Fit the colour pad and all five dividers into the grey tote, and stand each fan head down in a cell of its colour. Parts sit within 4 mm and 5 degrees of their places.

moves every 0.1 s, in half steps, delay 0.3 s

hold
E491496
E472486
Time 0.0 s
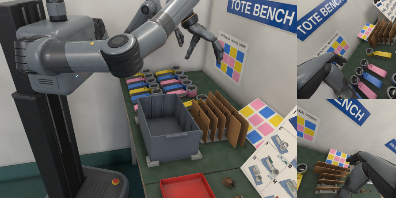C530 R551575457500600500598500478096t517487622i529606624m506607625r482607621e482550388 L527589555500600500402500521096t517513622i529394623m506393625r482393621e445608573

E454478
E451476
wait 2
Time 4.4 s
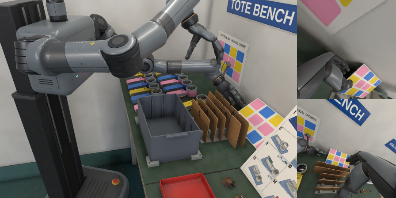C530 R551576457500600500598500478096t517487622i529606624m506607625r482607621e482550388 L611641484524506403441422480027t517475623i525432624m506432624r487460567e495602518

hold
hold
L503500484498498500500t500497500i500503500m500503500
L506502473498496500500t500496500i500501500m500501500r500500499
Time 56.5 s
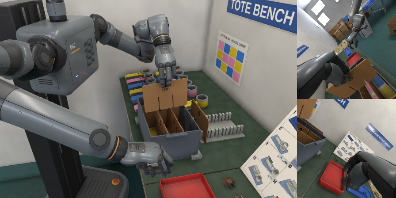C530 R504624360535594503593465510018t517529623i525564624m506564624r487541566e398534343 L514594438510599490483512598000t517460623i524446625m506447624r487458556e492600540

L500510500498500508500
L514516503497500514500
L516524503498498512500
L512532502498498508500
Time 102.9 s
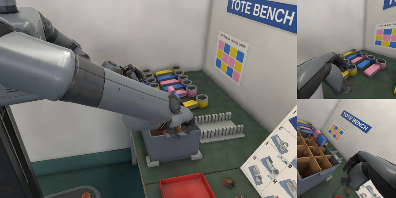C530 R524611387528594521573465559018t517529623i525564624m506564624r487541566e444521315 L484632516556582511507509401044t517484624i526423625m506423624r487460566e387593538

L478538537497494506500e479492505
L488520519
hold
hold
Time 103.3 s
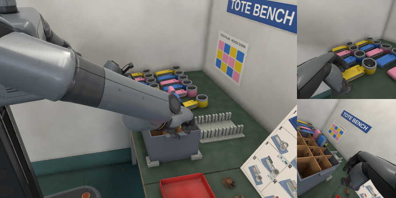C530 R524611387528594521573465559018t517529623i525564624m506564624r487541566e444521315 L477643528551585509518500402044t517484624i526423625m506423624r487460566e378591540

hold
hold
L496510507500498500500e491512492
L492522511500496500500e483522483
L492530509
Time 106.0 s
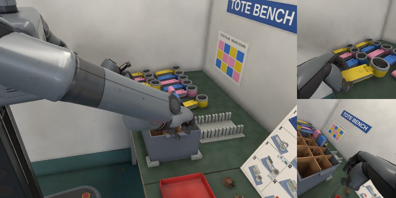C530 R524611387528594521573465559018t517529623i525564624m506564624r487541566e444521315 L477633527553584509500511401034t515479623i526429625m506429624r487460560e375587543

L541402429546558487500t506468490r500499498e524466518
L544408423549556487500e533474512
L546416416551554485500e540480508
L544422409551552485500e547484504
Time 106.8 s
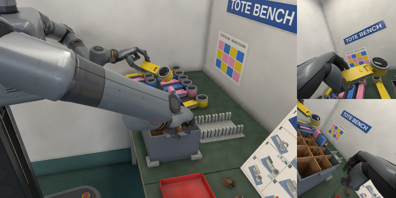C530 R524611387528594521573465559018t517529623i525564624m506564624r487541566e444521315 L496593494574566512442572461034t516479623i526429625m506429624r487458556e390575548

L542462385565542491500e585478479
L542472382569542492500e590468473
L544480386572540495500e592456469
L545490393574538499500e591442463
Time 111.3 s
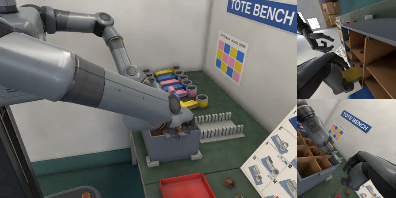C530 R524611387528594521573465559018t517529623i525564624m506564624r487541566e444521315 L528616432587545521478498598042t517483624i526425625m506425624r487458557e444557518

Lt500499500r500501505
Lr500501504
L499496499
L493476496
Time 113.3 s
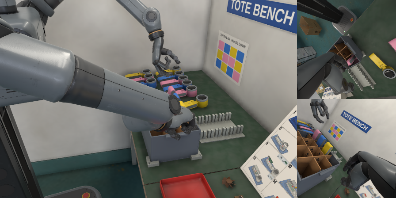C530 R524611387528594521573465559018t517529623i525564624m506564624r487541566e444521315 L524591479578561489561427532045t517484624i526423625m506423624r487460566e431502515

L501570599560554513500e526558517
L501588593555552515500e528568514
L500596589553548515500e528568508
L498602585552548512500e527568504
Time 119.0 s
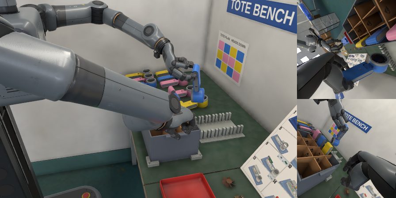C530 R524611387528594521573465559018t517529623i525564624m506564624r487541566e444521315 L540578432596527490514484598034t517479624i526428625m506429624r487458557e442540523

L471518458492464517500
L473526485504476515500
L477528500509486511500
L487516504506494506500
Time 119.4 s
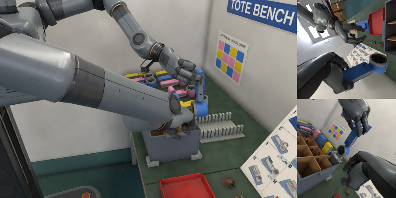C530 R524611387528594521573465559018t517529623i525564624m506564624r487541566e444521315 L535578415591539513485504599034t517479624i526428625m506429625r487458557e448520503

L496504501503498503500
hold
hold
L494508497500504497500t502467489m500515494r500499499
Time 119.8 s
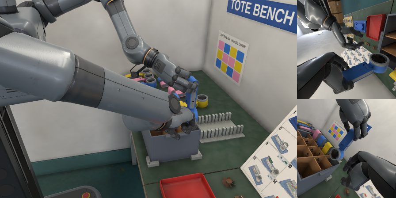C530 R524611387528594521573465559018t517529623i525564624m506564624r487541566e444521315 L532582415588544520479499598034t517479624i526428625m506429625r487458557e448515498

L491518497503508494500
L494526500
L500530500
L499540499e510526496
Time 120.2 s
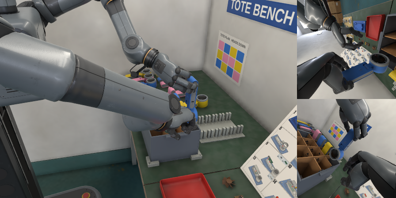C530 R524611387528594521573465559018t517529623i525564624m506564624r487541566e444521315 L531584415589542518481498598034t516479624i526429625m506429625r486457556e448518498

L499550499e511532494
L497562500e514550497
L497568500e513556498
L497570500500502500500e511554494
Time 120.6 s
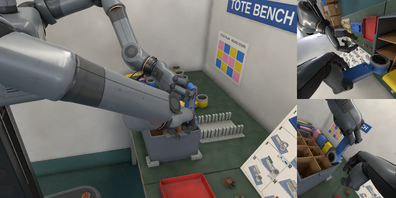C530 R524611387528594521573465559018t517529623i525564624m506564624r487541566e444521315 L531593415589541518482497598034t516479624i526429625m506429624r486457556e450524498

L500564500
L500552500
L497538500
L497528500
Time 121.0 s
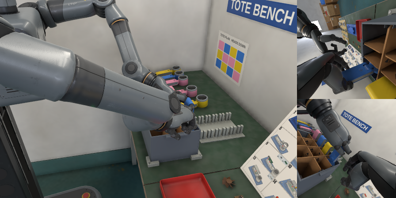C530 R524611387528594521573465559018t517529623i525564624m506564624r487541566e444521315 L532608415589541517482497598034t516479624i526429625m506429624r486457556e453536497

L497524500t505467489
L500514500
hold
hold
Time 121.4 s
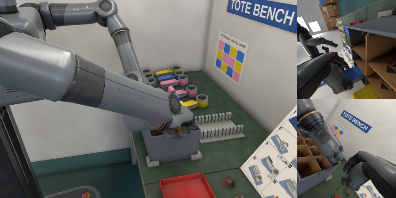C530 R524611387528594521573465559018t517529623i525564624m506564624r487541566e444521315 L531615415589541517482497598034t516479624i526429625m506429624r486457556e453543497

hold
Lt503475493i499514496m500512496
Lt501491499i500505499m500504499
Lt500501500i500499500m500499500
Lt500501500
Lt500501500i500498500m500498500
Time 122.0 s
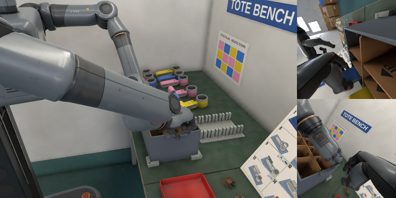C530 R524611387528594521573465559018t517529623i525564624m506564624r487541566e444521315 L531616415589541518482497598034t516479624i526429625m506429624r486457556e453543496

Lt500501500i500498500m500498500
Lt500505500i501494500m500494500r500501502
Lt500504500i500496500r500501505
Lt500502500m500497500r500501505
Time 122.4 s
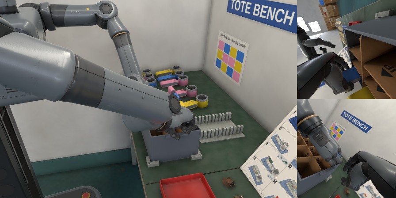C530 R524611387528594521573465559018t517529623i525564624m506564624r487541566e444521315 L531616415589541518482497598040t516482624i526426625m506426625r486457556e453543496

Lt500499500m500501500r500501505
Li500501500m500501500r500501505
L499500499r500501505
L497496497
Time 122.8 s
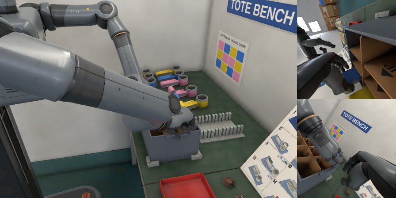C530 R524611387528594521573465559018t517529623i525564624m506564624r487541566e444521315 L531616415589541518482497598046t516485624i526422625m506423625r487459562e453543497

L491478497e500476497
L489458500497498500500e497460506
L493452513492492500500
L499454527483484497500
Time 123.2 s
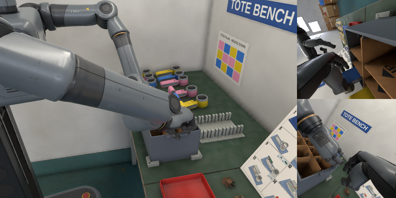C530 R524611387528594521573465559018t517529623i525564624m506564624r487541566e444521315 L531614414589541517482497598045t516484624i526423625m506423625r487459566e453541496

L505462544472474498500
L512468559463466498500e485518550
L518470576456458496500e482528553
L518468587449452495500e480534555
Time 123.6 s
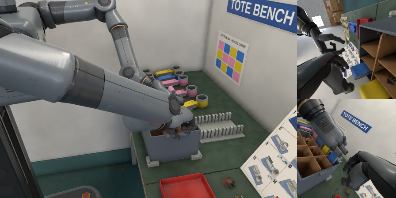C530 R524611387528594521573465559018t517529623i525564624m506564624r487541566e444521315 L530604420587543522471510595045t516484624i526423625m506423625r487459566e452538503

L518472599445448496500e475538554
L518478607443444495500e474540550
L516488613445442494500e472542543
L514498617446442495500e474546536
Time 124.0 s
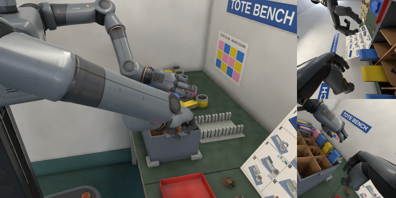C530 R524611387528594521573465559018t517529623i525564624m506564624r487541566e444521315 L534598440578553534442543569045t516484624i526423625m506423625r487459566e447545515

L511510617446442495500e474548530
L506522614448440494500e476552522
L500534609448440491500e478556514
L496544599448440488500e479556507
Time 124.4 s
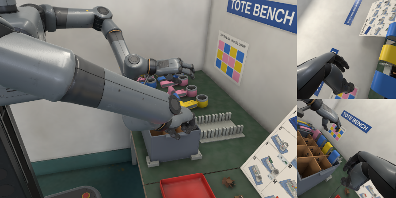C530 R524611387528594521573465559018t517529623i525564624m506564624r487541566e444521315 L536599469562568540424565507045t516484624i526423625m506423625r487459566e441554524

L493552591448440488500e482558499
L490560582449440487500e482560493
L488568578449442487500e481560490
L487572577447442485500e479558490
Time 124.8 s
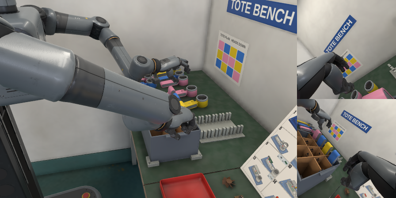C530 R524611387528594521573465559018t517529623i525564624m506564624r487541566e444521315 L535608489551578536436563455045t516484624i526423625m506423625r487459566e435566526

L487574574447444485500e479554490
L487576571450446485500e480546489
L488572567455452486500
L488566558459458488500
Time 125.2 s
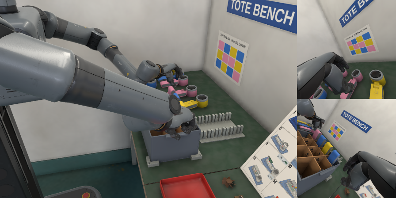C530 R524611387528594521573465559018t517529623i525564624m506564624r487541566e444521315 L532624505547585524472540413045t516484624i526423625m506423625r487459566e431579525

L489556548467466491500
L491544538474472492500
L495532528480480495500
L496522518487488496500
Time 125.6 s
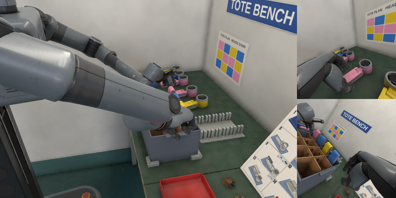C530 R524611387528594521573465559018t517529623i525564624m506564624r487541566e444521315 L529639518548587513506511401045t516484624i526423625m506423625r487459566e426587523

L496512510494494497500
hold
hold
hold
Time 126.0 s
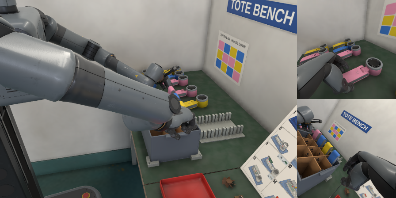C530 R524611387528594521573465559018t517529623i525564624m506564624r487541566e444521315 L528644523550586509517500401045t516484624i526423625m506423625r487459566e424589522

L499514501499498501500
L496528504
L494534506500496500500e498506493
L494532506e501504493
L497518503
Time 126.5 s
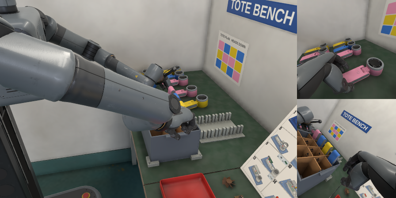C530 R524611387528594521573465559018t517529623i525564624m506564624r487541566e444521315 L527647523550586509518500402045t516484624i526423625m506423625r487459566e424590521

hold
hold
hold
L500500500
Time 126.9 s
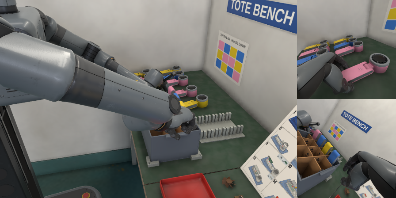C530 R524611387528594521573465559018t517529623i525564624m506564624r487541566e444521315 L527652524550586510519500402045t516484624i526423625m506423625r487459566e424591520

Lt500495500i499506500m500505500
hold
Lt500494500i499507500m500505500
Lt500499500i500502500m500505500
Li500502499m500505500
Lt501487497i499509498m500505498r500500499
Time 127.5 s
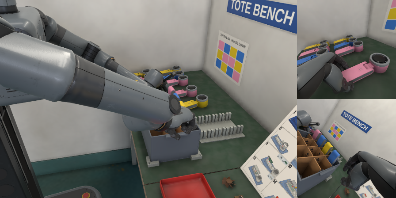C530 R524611387528594521573465559018t517529623i525564624m506564624r487541566e444521315 L527652524550586510520500402038t516481624i526427625m506427625r487459566e424591520

Lt503474493i499514496m500509496r500500497
Lt504464488i499518495m500513494
L500486500t504466489m500514495r500500497
L500460500i498519495r500500497
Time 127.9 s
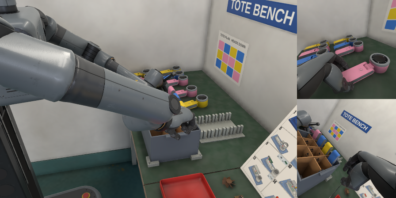C530 R524611387528594521573465559018t517529623i525564624m506564624r487541566e444521315 L527652524550586510520500402036t516481624i526429625m506429625r487459566e424591520

L497440494506506500500
L496428485516520501500r500500497
L491422472527534504500e491468538
L490414462538544504500r500499497e492460543
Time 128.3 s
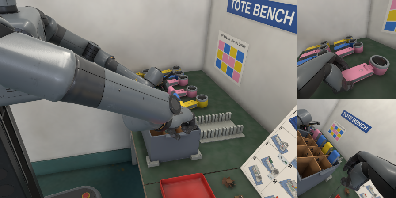C530 R524611387528594521573465559018t517529623i525564624m506564624r487541566e444521315 L527644524550586510518501402034t516479623i526429625m506429624r487459562e424589523

L488404449547552504500e492456540
L485396438552556504500e493448538
L481390431555558504500r500499498e498440537
L478392425558558503500e498436534
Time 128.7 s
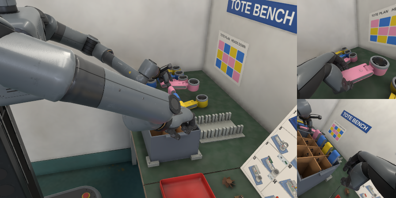C530 R524611387528594521573465559018t517529623i525564624m506564624r487541566e444521315 L525628517551585516491524403034t516479623i526429625m506429624r487459559e422581532

L475396423561558503500e500432528
L473400418561558503500e499432524
L471406416561558503500e497434520
L469414411562558505500e497430517
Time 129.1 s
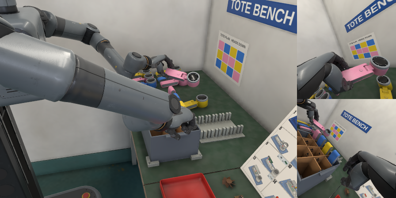C530 R524611387528594521573465559018t517529623i525564624m506564624r487541566e444521315 L521604502558577528452559435034t515479623i526429625m506429624r486458557e421567539

L469424411564556503500e499428513
L468434413564556503500e497428509
L469446414564556506500e494430506
L473458415565556508500e499432496
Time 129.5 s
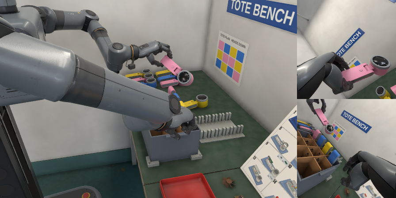C530 R524611387528594521573465559018t517529623i525564624m506564624r487541566e444521315 L514581481571562535434575503034t515479623i526429625m506429624r486458556e421552542

L479476418565554508500e503436494
L485494424565552508500e508440489
L493510432561550509500e514444480
L504524445557544511500t507467490m500515495e519450474
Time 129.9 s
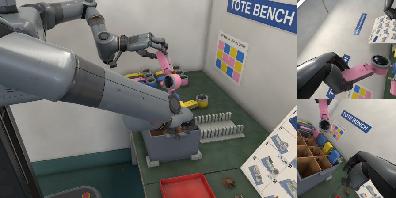C530 R524611387528594521573465559018t517529623i525564624m506564624r487541566e444521315 L508572462582548531444554563034t515479623i526429625m506429624r486458556e421537542

L511532457548536511500e524460473
L515534470538530509500e522468474
L514530480528524508500e519474474
L511524489520516505500
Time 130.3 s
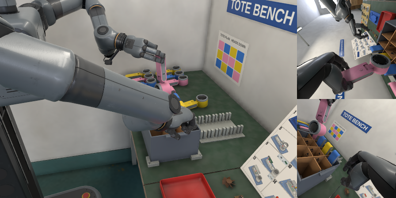C530 R524611387528594521573465559018t517529623i525564624m506564624r487541566e444521315 L508576449588542523468516593034t517479624i526429625m506429624r486458556e425526537

L508516494513508504500
Lt503467489
hold
hold
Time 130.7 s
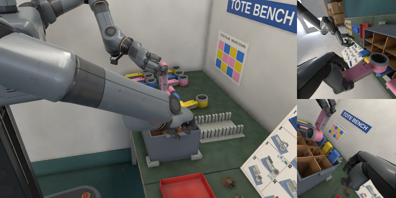C530 R524611387528594521573465559018t517529623i525564624m506564624r487541566e444521315 L511581445589543519479499598034t518480624i526429625m506430624r486458556e429522532

hold
L499512501501500499500
L497524503503502497500
L499530501503502497500
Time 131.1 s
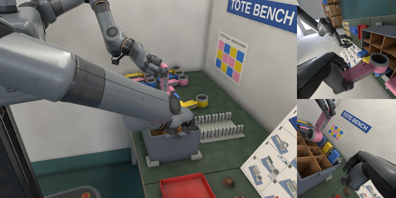C530 R524611387528594521573465559018t517529623i525564624m506564624r487541566e444521315 L511582445588543519480498598034t517479624i526429625m506430624r486458556e429522532

L499532501
L499542499
L499552499e514538497
L497562500e514542497
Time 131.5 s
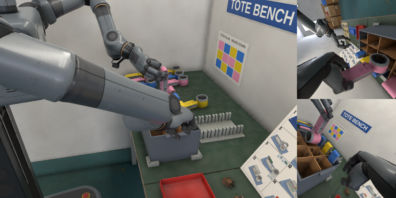C530 R524611387528594521573465559018t517529623i525564624m506564624r487541566e444521315 L511588445589541519481497598034t517479624i526429625m506430624r486458556e431527533

L499566501e514550494
L499566499e511554497
L499562499e510550496
L499548499e507538496
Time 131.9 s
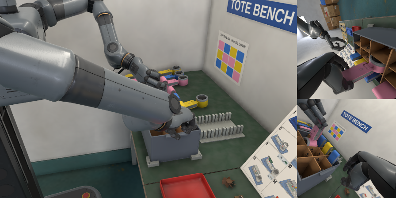C530 R524611387528594521573465559018t517529623i525564624m506564624r487541566e444521315 L511601445589541519480497598034t517479624i526429625m506430624r486458556e434537532

L497534500e504526496
L497526500e503520497
L497524500e503518497
L500514500
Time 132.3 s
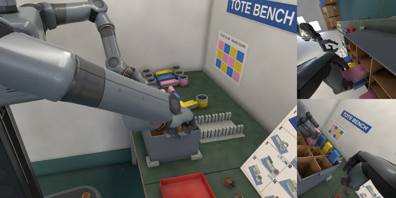C530 R524611387528594521573465559018t517529623i525564624m506564624r487541566e444521315 L511612445589541519480497598034t517479624i526429625m506430624r486458556e435545531

hold
hold
Lt502474493i499514496m500511496
Lt500491499i500505499m500504499
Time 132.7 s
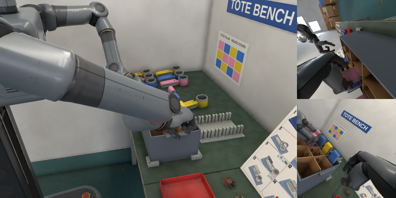C530 R524611387528594521573465559018t517529623i525564624m506564624r487541566e444521315 L511616445589541519480497598034t517479624i526429625m506429624r486458556e436548530

Lt500501500i500499500m500499500
Lt500501500i500499500m500499500
Lt500501500i500498500m500498500
Lt500501500i500498500m500498500
Lt500505500i500495500m500495500r500501502
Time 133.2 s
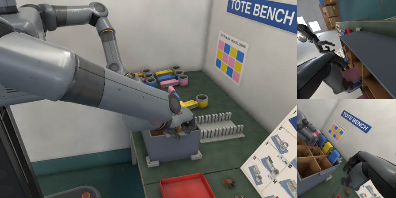C530 R524611387528594521573465559018t517529623i525564624m506564624r487541566e444521315 L511616445589541519480497598038t517482624i526427625m506428625r486458556e436548530

Lt500504500m500495500r500501505
Lt500502500i500498500m500497500r500501505
Lt500499500r500501506
Lr500501505
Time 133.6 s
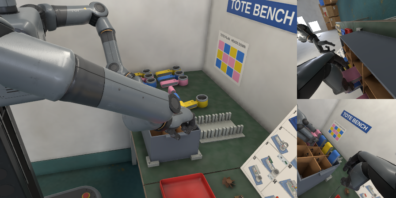C530 R524611387528594521573465559018t517529623i525564624m506564624r487541566e444521315 L511616445589541519480497598046t517485624i526423625m506423625r487459558e436548530

Lt500498500r500501504
L497496500r500500503
L492478500
L487456502
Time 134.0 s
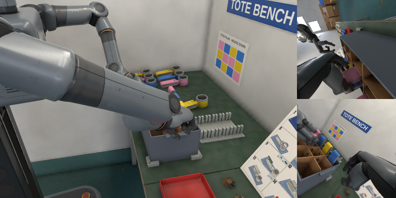C530 R524611387528594521573465559018t517529623i525564624m506564624r487541566e444521315 L511616445589541519480497598045t517484624i526423625m506422625r487460565e436548530

L483440514507508501500
L481436531518516504500
L478450554528526508500e448404530
L476468574535534509500e434408531
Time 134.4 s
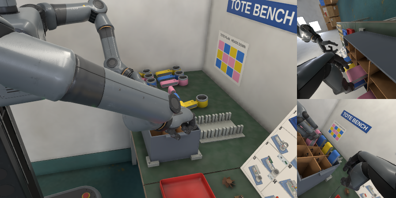C530 R524611387528594521573465559018t517529623i525564624m506564624r487541566e444521315 L508607446589541518483494598045t517484624i526423625m506422625r487460567e433541533

L470484594545542511500
L465496605554548513500
L463498612557552513500
L463498615558554515500
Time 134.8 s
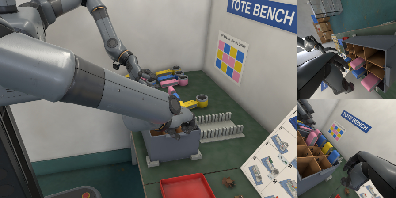C530 R524611387528594521573465559018t517529623i525564624m506564624r487541566e444521315 L502599464590543505513463592045t517484624i526423625m506422625r487460567e419522540

L463498615560554516500e449458501
L465498616562554516500e455486509
L465500619562554516500e459508516
L465502619562552516500e465520519
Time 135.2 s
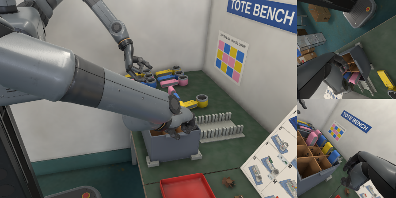C530 R524611387528594521573465559018t517529623i525564624m506564624r487541566e444521315 L493599487584553489549432555045t517484624i526423625m506422625r487460567e405510542

L466508618561552515500e472522517
L465520616561554515500e482512510
L465540611561552515500e493516507
L467560605558550515500e502518507
